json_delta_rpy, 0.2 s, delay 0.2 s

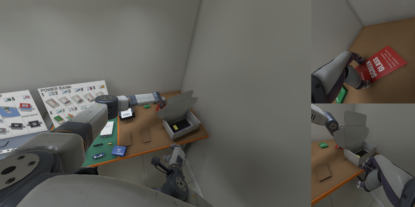R 339 19 102, 34 39 -86, 89 -42 17, 40, tips 15 20 124, 21 74 125, 4 74 125, -12 75 122, -27 77 109. L 714 163 17, 0 0 -100, -100 4 0, 63, tips 15 -10 125, 24 -87 126, 6 -89 125, -10 -43 57, -22 -41 52. Base. Camera 126 25 692, 66 22 -72, 31 -95 0

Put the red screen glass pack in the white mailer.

{"left": {"position": {"x": -2.1, "y": 3.4, "z": 17.3}, "grip": 0.50}}
